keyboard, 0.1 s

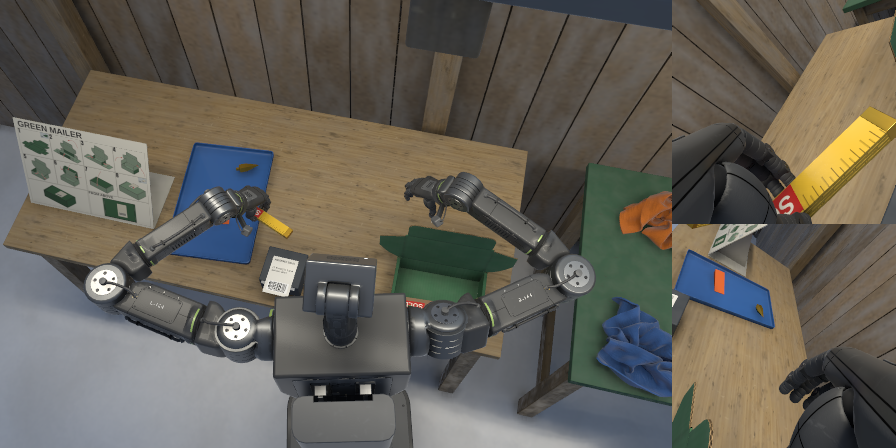R 178 1440 733, 1 100 0, -72 1 69, 62, tips 13 2 105, 17 76 106, 4 77 105, -11 77 102, -23 78 91. L -234 1467 731, -1 100 1, -64 0 -77, 21, tips 14 -21 104, 17 -55 106, 3 -55 105, -10 -54 102, -23 -50 92. Base. Camera 2594, -2 90 43, 100 2 0

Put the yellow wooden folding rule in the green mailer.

L> d1 r1 x15
